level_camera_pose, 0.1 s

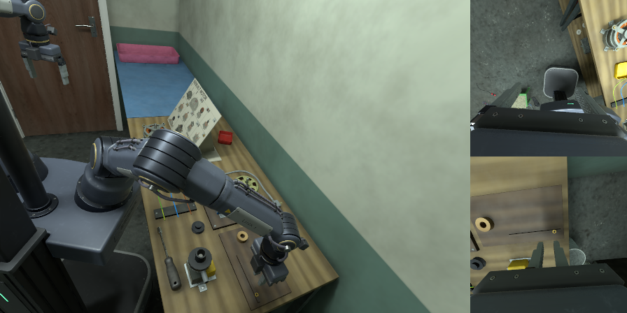R 193 674 326, -1 100 0, 39 0 -92, 20. L -626 440 884, 0 100 0, 100 0 -9, 110. Base. Camera 780, 11 61 78, 98 -18 0
R548669331499600500539500408020 L343610471500600500600500491110 B500500500

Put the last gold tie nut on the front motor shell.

R551677328500600499540499408020 L344610471500600500600500491110
